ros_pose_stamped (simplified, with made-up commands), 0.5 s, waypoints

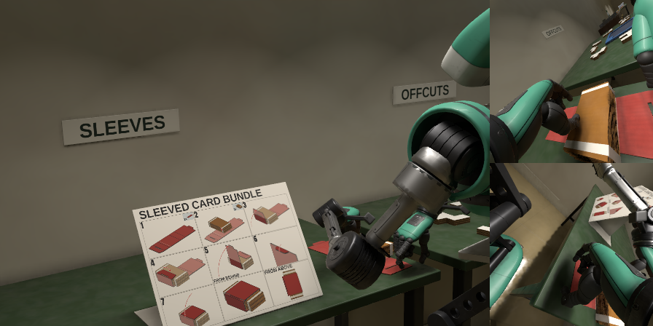R 302 -32 23, 9 1 -100, 14 99 2, 39, tips 15 10 115, 15 84 116, 6 44 74, -10 40 67, -22 39 60. L 490 -21 59, 18 -43 -88, -35 81 -47, 17, tips 16 -29 122, 15 -79 126, 6 -43 74, -10 -40 66, -21 -39 59. Base. Camera -623 1305 634, 75 -63 -20, -65 -76 -4
right_pose: {position: {x: 0.3024, y: -0.0322, z: 0.0234}, orientation: {x: 0.071, y: 0.997, z: 0.006, w: 0.042}}
right_gripper: {position: 0.0388}
right_thumb: {thumb_x: 0.0151, thumb_y: 0.0101, thumb_z: 0.1151}
right_index: {index_x: 0.0147, index_y: 0.0840, index_z: 0.1161}
right_middle: {middle_x: 0.0058, middle_y: 0.0437, middle_z: 0.0743}
right_ring: {ring_x: -0.0099, ring_y: 0.0402, ring_z: 0.0666}
right_little: {little_x: -0.0217, little_y: 0.0393, little_z: 0.0598}
left_pose: {position: {x: 0.4898, y: -0.0214, z: 0.0587}, orientation: {x: -0.197, y: 0.950, z: -0.238, w: 0.046}}
left_gripper: {position: 0.0173}
left_thumb: {thumb_x: 0.0164, thumb_y: -0.0290, thumb_z: 0.1216}
left_index: {index_x: 0.0152, index_y: -0.0794, index_z: 0.1256}
left_middle: {middle_x: 0.0061, middle_y: -0.0432, middle_z: 0.0744}
left_ring: {ring_x: -0.0095, ring_y: -0.0402, ring_z: 0.0659}
left_little: {little_x: -0.0213, little_y: -0.0391, little_z: 0.0593}
base: {forward: 0.0000, left: 0.0000, turn_left: 0.000}

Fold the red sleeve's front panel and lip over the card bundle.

right_pose: {position: {x: 0.3045, y: -0.0318, z: 0.0233}, orientation: {x: 0.071, y: 0.997, z: 0.007, w: 0.042}}
right_gripper: {position: 0.0386}
right_thumb: {thumb_x: 0.0145, thumb_y: 0.0099, thumb_z: 0.1151}
right_index: {index_x: 0.0155, index_y: 0.0835, index_z: 0.1158}
right_middle: {middle_x: 0.0060, middle_y: 0.0437, middle_z: 0.0737}
right_ring: {ring_x: -0.0099, ring_y: 0.0403, ring_z: 0.0663}
right_little: {little_x: -0.0215, little_y: 0.0393, little_z: 0.0598}
left_pose: {position: {x: 0.4898, y: -0.0214, z: 0.0487}, orientation: {x: -0.193, y: 0.951, z: -0.237, w: 0.046}}
left_gripper: {position: 0.0529}
left_thumb: {thumb_x: 0.0141, thumb_y: 0.0081, thumb_z: 0.1235}
left_index: {index_x: 0.0152, index_y: -0.0797, index_z: 0.1255}
left_middle: {middle_x: 0.0060, middle_y: -0.0432, middle_z: 0.0739}
left_ring: {ring_x: -0.0097, ring_y: -0.0405, ring_z: 0.0659}
left_little: {little_x: -0.0215, little_y: -0.0388, little_z: 0.0599}
base: {forward: 0.0001, left: -0.0001, turn_left: 0.000}
